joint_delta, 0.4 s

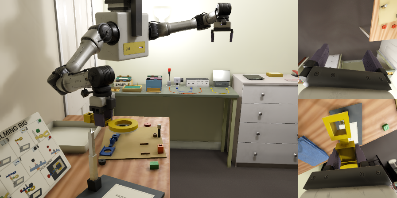R joints 11 56 6 88 54 -105 165, 426 -604 333, 0 -1 -100, -17 98 -1, 40. L joints 103 53 -87 101 -79 97 -26, 522 280 592, 4 -7 -100, -97 -25 -2, 94. Torso joints 735. Base. Camera 1120 -1256 691, -57 77 -28, 81 59 0

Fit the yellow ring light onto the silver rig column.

R497491494487492517491490 B500500500
